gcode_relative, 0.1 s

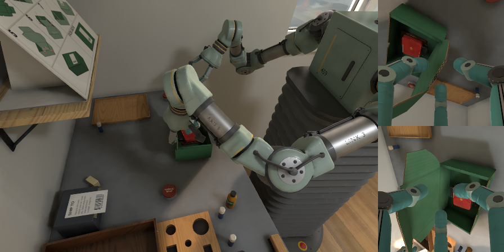R 531 -215 233, 57 16 -80, -79 36 -49, 40, tips 0 -28 146, 24 14 146, -24 14 146. L 599 106 227, 5 -35 -93, 41 86 -30, 39, tips 0 28 147, 24 -14 146, -24 -14 147. Base. Camera 589 594 696, -3 -74 -67, -100 3 2

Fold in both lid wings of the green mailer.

T1 G91 G1 X5.7 Y-6.0 Z-2.2 A2.4 B5.9 C-2.9 S40.1
T2 G91 G1 X0.0 Y-0.3 Z0.0 A0.0 B0.0 C0.0 S39.9
